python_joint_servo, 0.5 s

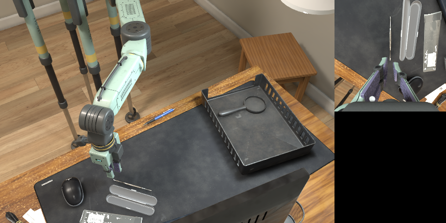R joints 56 94 89 37 -91 -94 -90, 411 -678 68, 0 0 -100, -6 -100 0, 14. Torso joints 591. Camera 736 -1153 972, -19 62 -76, 97 25 -3
arm.servo_j([0.983, 1.644, 1.547, 0.643, -1.594, -1.647, -1.567])
arm.gripper.move(0.014)
torso.move(0.591)

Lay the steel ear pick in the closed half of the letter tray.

arm.servo_j([0.975, 1.627, 1.547, 0.656, -1.584, -1.630, -1.573])
